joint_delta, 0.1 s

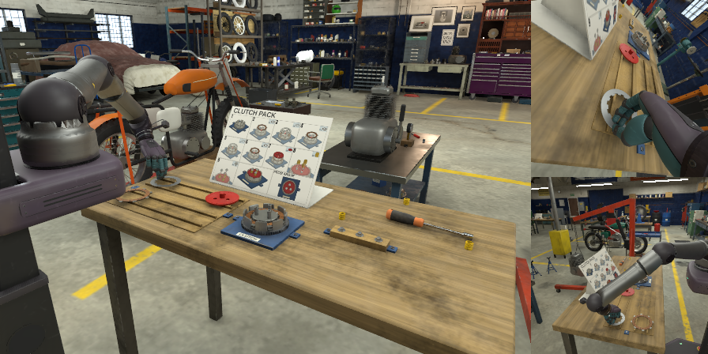R joints -49 83 -14 38 -7 90 142, 518 342 24, -4 0 -100, -12 -99 0, 1, tips 16 40 123, 23 56 123, 6 57 125, -10 42 57, -22 42 51. Torso joints 798. Base. Camera -245 -780 489, 73 59 -34, 63 -78 0

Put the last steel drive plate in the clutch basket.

R498478498517499505496499t502517493i499496498m499490495r499501499l500500500 B500500500
